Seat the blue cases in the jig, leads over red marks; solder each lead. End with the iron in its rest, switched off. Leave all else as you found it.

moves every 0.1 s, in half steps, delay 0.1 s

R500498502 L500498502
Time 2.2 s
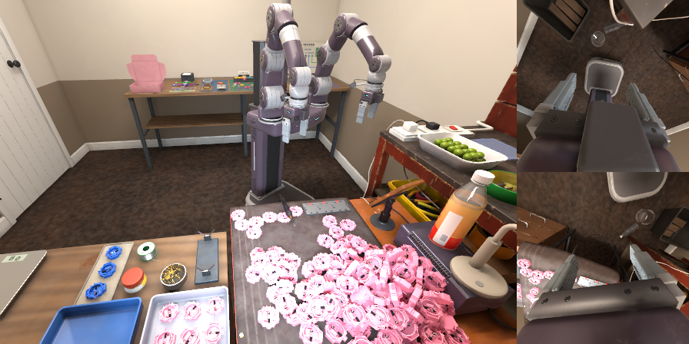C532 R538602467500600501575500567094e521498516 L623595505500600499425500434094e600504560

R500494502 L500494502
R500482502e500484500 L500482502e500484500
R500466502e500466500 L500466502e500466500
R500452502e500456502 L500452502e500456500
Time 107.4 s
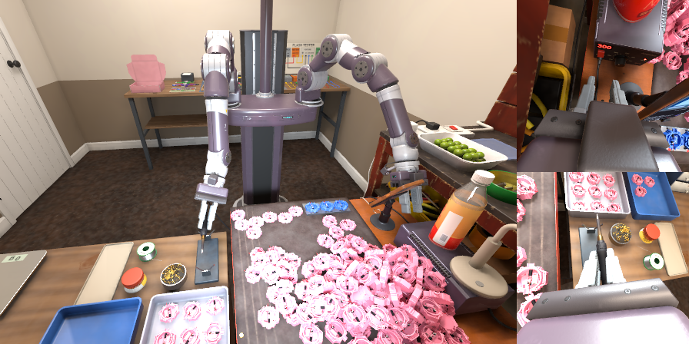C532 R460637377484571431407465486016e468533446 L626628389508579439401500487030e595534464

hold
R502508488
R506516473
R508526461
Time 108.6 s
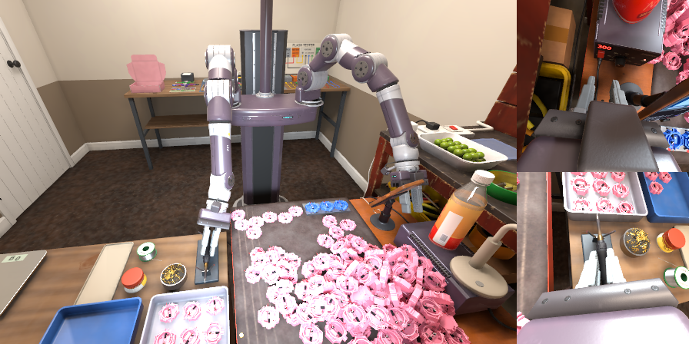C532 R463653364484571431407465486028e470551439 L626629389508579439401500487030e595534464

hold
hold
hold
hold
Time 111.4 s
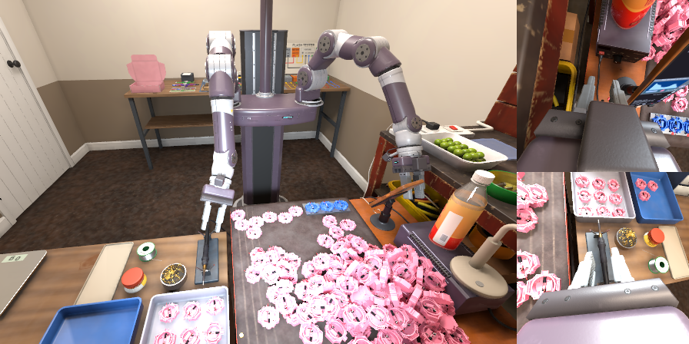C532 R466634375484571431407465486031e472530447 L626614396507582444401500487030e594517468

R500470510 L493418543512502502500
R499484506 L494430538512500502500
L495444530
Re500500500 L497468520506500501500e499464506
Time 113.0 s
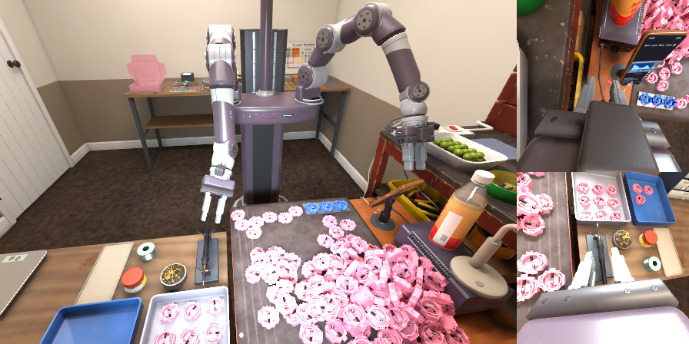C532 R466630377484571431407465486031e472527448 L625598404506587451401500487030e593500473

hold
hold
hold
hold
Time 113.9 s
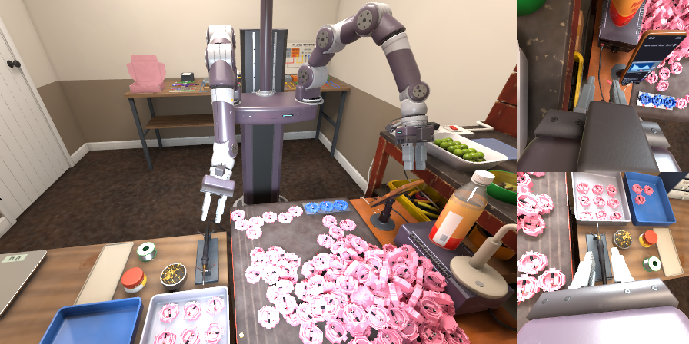C532 R466630377484571431407465486031e472527448 L625598404506587451401500487030e593500473

done
